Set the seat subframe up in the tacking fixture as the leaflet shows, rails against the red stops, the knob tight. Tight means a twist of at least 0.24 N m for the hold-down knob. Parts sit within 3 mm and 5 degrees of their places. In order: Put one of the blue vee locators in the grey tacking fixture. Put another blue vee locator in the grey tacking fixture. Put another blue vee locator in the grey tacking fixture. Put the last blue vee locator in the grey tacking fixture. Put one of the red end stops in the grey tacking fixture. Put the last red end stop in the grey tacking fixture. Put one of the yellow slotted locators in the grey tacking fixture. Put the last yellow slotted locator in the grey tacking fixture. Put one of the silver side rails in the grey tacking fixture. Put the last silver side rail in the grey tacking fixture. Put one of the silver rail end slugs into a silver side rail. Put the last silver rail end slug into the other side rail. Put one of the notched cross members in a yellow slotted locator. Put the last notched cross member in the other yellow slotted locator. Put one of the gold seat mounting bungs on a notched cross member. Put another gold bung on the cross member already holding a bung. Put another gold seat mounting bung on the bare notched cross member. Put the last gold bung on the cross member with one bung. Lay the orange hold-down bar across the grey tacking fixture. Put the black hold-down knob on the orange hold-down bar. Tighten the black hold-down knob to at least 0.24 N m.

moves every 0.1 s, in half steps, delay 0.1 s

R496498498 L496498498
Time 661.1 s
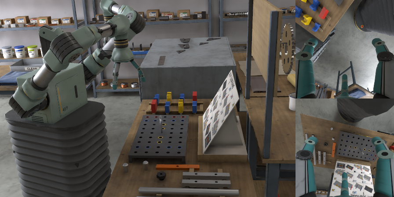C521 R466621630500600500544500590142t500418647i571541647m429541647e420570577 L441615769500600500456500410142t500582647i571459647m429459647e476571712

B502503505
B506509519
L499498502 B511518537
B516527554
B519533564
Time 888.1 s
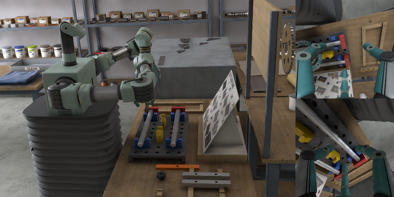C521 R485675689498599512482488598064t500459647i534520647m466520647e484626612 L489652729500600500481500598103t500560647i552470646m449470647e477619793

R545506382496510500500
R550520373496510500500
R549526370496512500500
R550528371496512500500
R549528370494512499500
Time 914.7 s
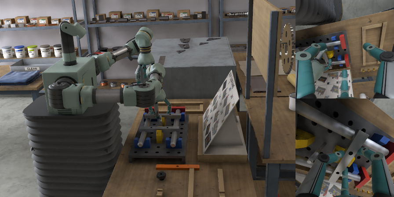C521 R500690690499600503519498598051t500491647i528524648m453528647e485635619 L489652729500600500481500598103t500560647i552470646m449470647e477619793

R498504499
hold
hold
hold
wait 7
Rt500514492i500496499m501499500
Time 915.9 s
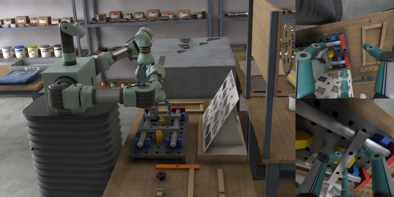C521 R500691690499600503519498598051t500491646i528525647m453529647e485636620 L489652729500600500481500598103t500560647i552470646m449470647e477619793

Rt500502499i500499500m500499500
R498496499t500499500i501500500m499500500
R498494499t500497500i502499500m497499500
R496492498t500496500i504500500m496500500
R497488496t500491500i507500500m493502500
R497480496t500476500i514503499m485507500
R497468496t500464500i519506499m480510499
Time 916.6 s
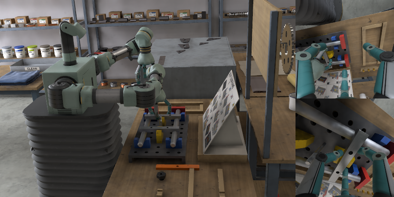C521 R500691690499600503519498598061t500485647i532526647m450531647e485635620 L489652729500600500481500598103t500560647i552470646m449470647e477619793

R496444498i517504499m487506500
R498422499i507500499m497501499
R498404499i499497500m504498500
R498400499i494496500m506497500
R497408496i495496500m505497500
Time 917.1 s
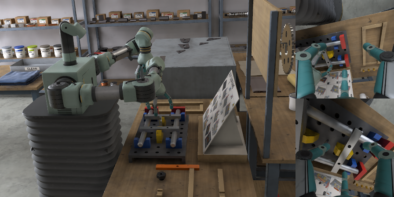C521 R500680689499600503519498598106t500449647i549529646m435537647e485628620 L489652729500600500481500598103t500560647i552470646m449470647e477619793

R497424496m505497500
Rm506497500
R497482496m506497500
R496500498m506496500
Rm506496500
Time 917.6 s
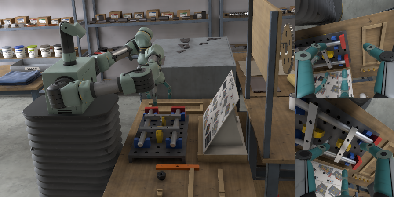C521 R500667689499600503520498598096t500449647i545526646m444533647e484618620 L489652729500600500481500598103t500560647i552470646m449470647e477619793

Rm506496500
Rm506497500
Rm506497500
Rm505497500
B499503496
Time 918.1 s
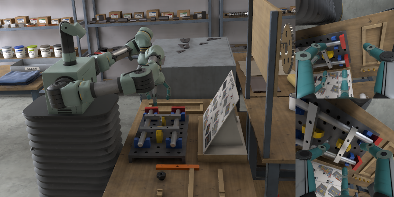C521 R500667689499600503519498598089t500449647i545525646m452528646e484619620 L489652729500600500481500598103t500560647i552470646m449470647e477619793

B498513486
B496527470
B495540455
B494550443
B494556437
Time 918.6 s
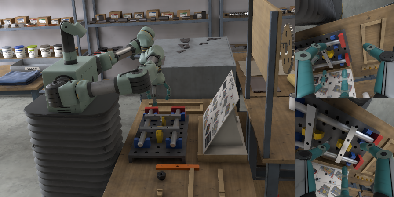C521 R500667690499600503527497596087t500449647i545525646m455526647e480619623 L492652730500600500488500599103t500560647i552470646m449470647e485619796

B493559434
B493556437
B494549444
B496539456
B497526471
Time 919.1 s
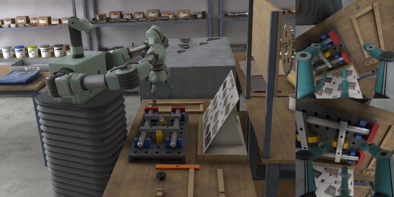C521 R503668696500600502547498588086t500449647i545525646m455526647e468619633 L503652737500600499510501600103t500560647i552470646m449470647e511619800

B498512487
hold
hold
hold
hold
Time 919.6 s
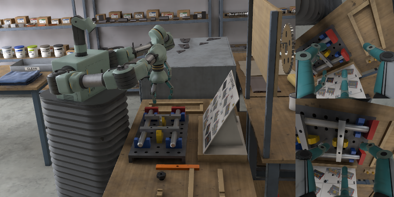C521 R503667695500600503551497586086t500449647i545525646m455526647e465619635 L506652736500600500515500599103t500560647i552470646m449470647e518618800

hold
hold
hold
hold
hold
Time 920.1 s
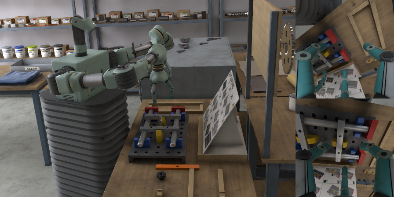C521 R504668696500600503551498586086t500449647i545525646m455526647e466619636 L506652737500600499515501599103t500560647i552470646m449470647e517619801

hold
hold
R494486495t500496500i503502500m496502500 L506492501500504500500t500496500i496502500m503502500
R486476487t500491500i507504500m493504500 L519490502500508500500t500488500i489506500m510506500
R465468461t500492500i507504500 L547508505500520500500m510506500
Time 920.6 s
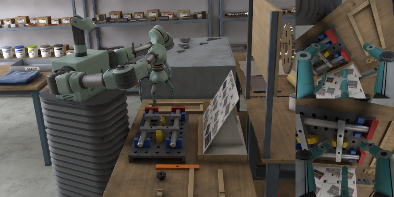C521 R504667696500600503551498586088t500448647i545526646m455526647e466618636 L506652737500600500515500599102t500559647i551471646m449470647e517619801

R444470436 L576536508500530500500t500492500i489506500m510506500
R427474412 L601562511500540500500t500496500i490506500m510506500
R416476398 L614574512501546498500t500495500i490506500m510506500
R411478393 L619578515499548497500t500489500i490506500m510506500
R408478392497500501500 L621580516499550497500t500488500i490506500m511506500
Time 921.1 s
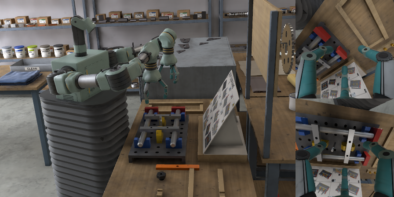C521 R495662686501600503551497586103t500440647i552529646m449529647e458616622 L519658738499600500532501595071t500547647i536479647m463479647e516621805

R407476393 L621580516499550497500t500488500i496503500m506504500
R407476393 L621580516501550498500t500490500i496503500m505503500
R410476392 L622580514501548498500t500495500i497502500m503502500
R410478392 L622580514501548498500t500497499i496502499m504503499
R410478392 L622580514499548497500t500490497i486507495m514508495
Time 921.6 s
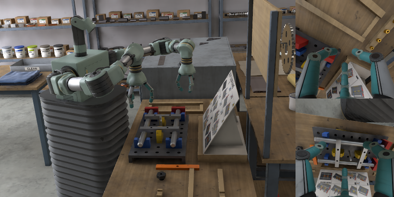C521 R477658664501600502551498586103t500440647i552530646m449529647e440614602 L544674741499600500562501578043t500530647i526485647m474485647e516626804

R410478392 L622580514499550497500t500496499i495502499m505503499
R410476392497500501500 L620576513500548496500t500492497i491505496m509505496
R409476394 L614574512500546496500t500504502i507497503m493496503
R407478393 L598566509500540496500t500505502
R409478394 L578560508499532497500i507496503m492495503
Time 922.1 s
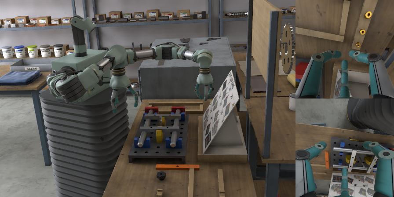C521 R458654640501600501551499586103t500440647i552530646m449529647e414612587 L571692744499600500586501551023t500522644i516490644m484491644e521632793

R407478393 L551546504499522497500
R409478394 L526534501m499499500
R411478398497500501500 L509518500
R418480403
R429486417
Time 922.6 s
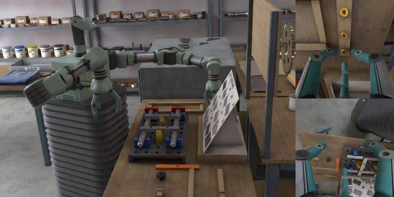C521 R441650620500600501551499586103t500440647i552530646m449529647e383612581 L582702745500600500593500537038t500527647i523487647m476486647e523637784

R442492432
R462504455
R478510476
R491512491
hold
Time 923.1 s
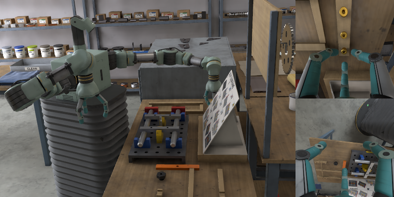C521 R429649605500600501551499586103t500440647i552530646m449529647e367615582 L582702745500600500593500537038t500527647i523487647m477486647e523637784

hold
hold
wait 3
R498498504
R500498504
hold
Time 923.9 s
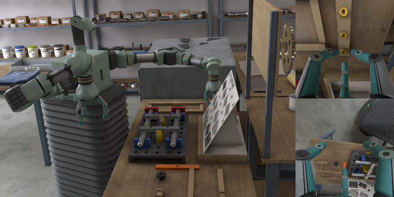C521 R429650605500600500551500586103t500440647i552530646m449529647e367616582 L582702745500600500593500537038t500527647i523487647m477486647e523637784

hold
hold
L497498501
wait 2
L496506503t500499499i498501499m502501499
L495516502t500495499i494503498m506504498
L495528502502502501500t500499500i499501500m501501500
L495534502t500497500i496502499m504502499
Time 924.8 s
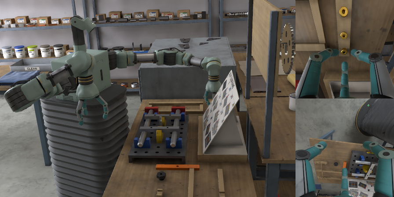C521 R429650605500600500551500586103t500440647i552530646m449529647e367616582 L582703745500600500593500537034t500526646i521488646m479488646e523637784

L496532500t500499501i500500501m500500501
L496522500500500500500t500498499i497501499m503502499
L497512501t500501500i501499501m499499501
Lt500500501
Lt500501501
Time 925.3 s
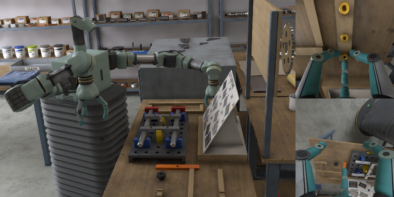C521 R429650605500600500551500586103t500440647i552530646m449529647e367616582 L582709745500600501593500536028t500523646i519489646m481489646e523641783

L497498501
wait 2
Lt500495500i496503500m504502500
hold
Lt500495500i496503500m504502500
Lt500500499i496502500m504503500
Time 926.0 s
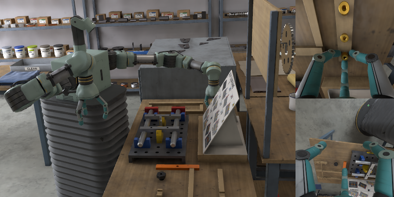C521 R429650605500600500551500586103t500440647i552530646m449529647e367616582 L582709745500600500593500536024t500521647i517490647m483490646e523641783

Lt500500499i496502500m504503500
Li495502500m504503500
Li495502500m504502500
Li495503500m505502500
Lt500499500i498501499m502501499
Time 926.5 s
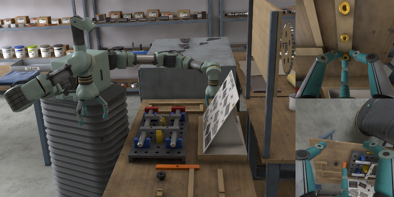C521 R429650605500600500551500586103t500440647i552530646m449529647e367616582 L582709745500600500593500536017t500521646i512493647m488493647e523641783

Lt500495498i494503496m506503496
Lt500492497i490505494m510505494
Lt500493497i489506494m510506494
Li490506494
hold
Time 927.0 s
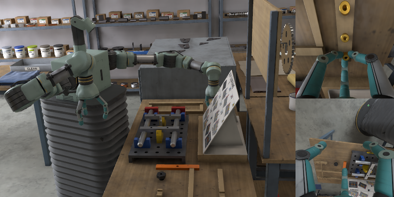C521 R429650605500600500551500586103t500440647i552530646m449529647e367616582 L582710745500600501593500536012t500518645i511494646m490494646e523641783

L499490502
L499478502
L495456497
L483430490
L458418476
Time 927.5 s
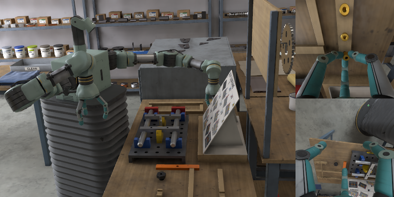C521 R429650605500600500551500586103t500440647i552530646m449529647e367616582 L582706745500600500593500536012t500518645i510494645m489495646e523639783

L429416459
L402428444
L389438436
L382446431
L382450428
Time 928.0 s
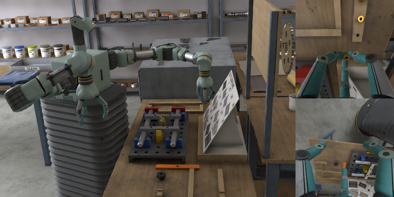C521 R429650605500600500551500586103t500440647i552530646m449529647e367616582 L566691736501600501593499536012t500518646i510494645m489495646e522632790

L378454426i492505496m510504495
L378458426
L375462427
L375466427
L375472427
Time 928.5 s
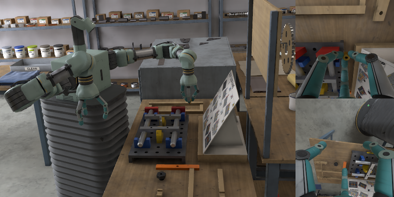C521 R429650605500600500551500586103t500440647i552530646m449529647e367616582 L542683721501600500593499536011t500518645i510494646m490494645e522628789

L376476425
L376482425
L373486426
L375490427
L381492430
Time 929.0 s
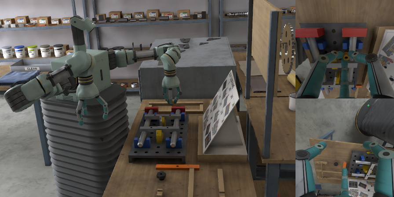C521 R429650605500600500551500586103t500440647i552530646m449529647e367616582 L519679707500600501593499536011t500518646i510494646m490494645e524628776

L392498438
L406504446
L430510460
L456516477t500494497i491506495m508505495
L477516491
